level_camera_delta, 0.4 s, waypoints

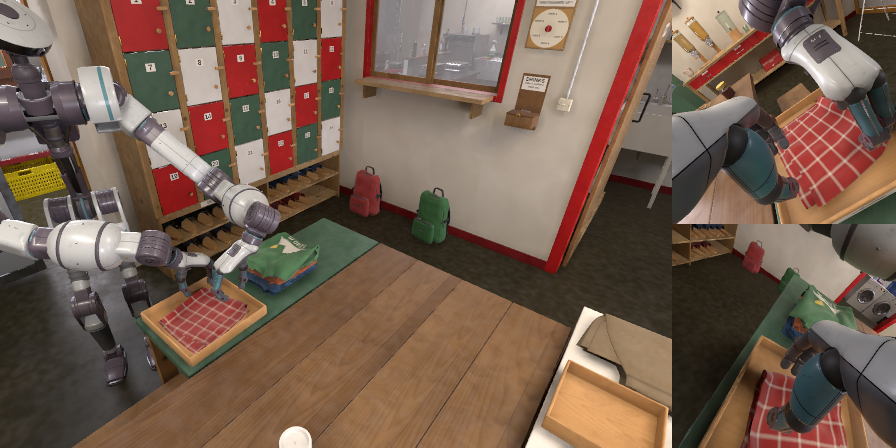R -450 832 992, 0 100 1, 67 0 74, 65, tips 21 15 153, 30 101 154, 6 100 155. L -317 784 923, -4 100 -3, 67 5 74, 48, tips 21 -24 153, 30 -92 155, 6 -92 154. Base. Camera 902, 1 51 86, 100 -2 0

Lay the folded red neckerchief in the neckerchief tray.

R498488498500500500517t500490500i500510500m500510500 L500493501500498499517t500510500i500490500m500490500 B500500500
